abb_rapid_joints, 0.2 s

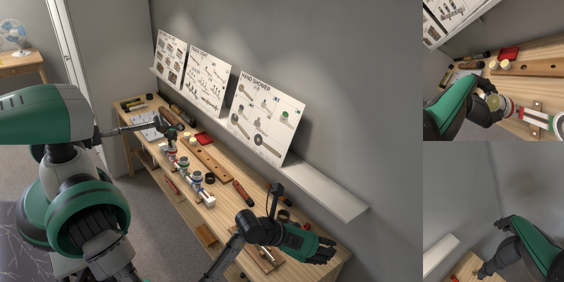R joints 14 42 27 115 27 -83 78, 500 -500 448, 73 26 -64, 34 -94 1, 96, tips 15 -12 123, 21 106 124, 4 106 125, -13 107 122, -28 104 102. L joints 29 50 -28 80 24 -69 59, 544 467 147, 0 0 -100, -72 -69 0, 35, tips 17 -22 124, 24 -71 125, 5 -73 125, -10 -40 63, -21 -39 57. Torso joints 395. Base. Camera 9 -760 1096, 45 68 -58, 84 -54 1
T_ROB_R: MoveAbsJ [14.2,42.1,26.8,115.3,27.2,-82.6,78.2], vmax, fine, tool0;
T_ROB_R: g_MoveTo 96.0;
T_ROB_R: Set_thumb [15.0,-12.1,123.1];
T_ROB_R: Set_index [21.1,105.7,124.2];
T_ROB_R: Set_middle [4.0,106.4,125.3];
T_ROB_R: Set_ring [-12.5,106.8,121.6];
T_ROB_R: Set_little [-28.1,104.4,102.2];
T_ROB_L: MoveAbsJ [29.2,50.2,-28.4,80.0,23.8,-69.0,59.2], vmax, fine, tool0;
T_ROB_L: g_MoveTo 34.9;
T_ROB_L: Set_thumb [17.1,-22.2,124.0];
T_ROB_L: Set_index [23.7,-71.1,125.0];
T_ROB_L: Set_middle [5.4,-73.0,124.8];
T_ROB_L: Set_ring [-9.8,-40.4,62.8];
T_ROB_L: Set_little [-20.8,-39.1,56.5];
Set_torso [395.2];
Set_base [0.0,0.0,0.0];

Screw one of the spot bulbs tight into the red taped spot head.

T_ROB_R: MoveAbsJ [14.2,42.1,26.7,115.3,27.2,-82.7,78.3], vmax, fine, tool0;
T_ROB_R: Set_thumb [14.9,-12.0,123.1];
T_ROB_R: Set_index [21.1,105.6,124.2];
T_ROB_R: Set_middle [3.9,106.3,125.3];
T_ROB_R: Set_ring [-12.6,106.7,121.6];
T_ROB_R: Set_little [-28.1,104.3,102.2];
T_ROB_L: MoveAbsJ [26.1,56.5,-27.6,79.7,41.2,-53.6,32.8], vmax, fine, tool0;
T_ROB_L: g_MoveTo 20.2;
T_ROB_L: Set_thumb [18.6,-62.0,108.0];
T_ROB_L: Set_index [21.4,-50.9,119.1];
T_ROB_L: Set_middle [5.1,-52.6,117.9];
T_ROB_L: Set_ring [-9.8,-40.5,60.7];
T_ROB_L: Set_little [-20.3,-39.1,54.6];
Set_base [0.0,0.1,0.0];
